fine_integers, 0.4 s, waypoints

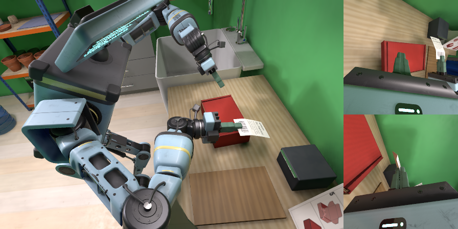R 585 -193 938, 99 4 -14, 14 0 99, 0. L 574 29 959, 47 -38 -80, -11 -92 37, 0. Base. Camera 415 -632 1460, -7 72 -69, 99 -3 -14
58471,-19333,93843,12946,13359,11738,2,57401,2913,95936,26558,-121,6944,0,0,0,0

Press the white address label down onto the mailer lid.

54154,-11175,93759,12802,13596,11920,0,57423,2930,95926,26549,-119,6944,49,-9,1,0
